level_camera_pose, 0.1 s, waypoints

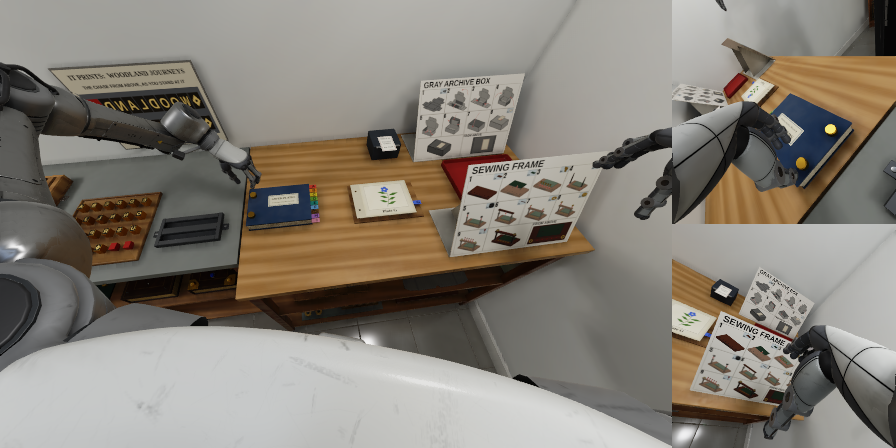R 529 311 283, 0 100 0, 16 0 99, 104, tips 9 -10 133, 25 112 135, 7 113 135, -11 113 131. L -312 571 534, 0 100 1, -99 0 17, 40, tips 14 -23 134, 26 -79 135, 6 -79 135, -11 -43 71. Base. Head 9 57. Camera 1565, 0 84 54, 100 0 0
R632578321500600500516500599104t500500500i500500500m500500500r500500500 L422643384500600501401500517040t500500500i500500500m500500500r500500500 B500500500 E500500

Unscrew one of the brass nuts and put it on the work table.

L422643384500600500415500553039t500500499i500501500m501500500 E498499
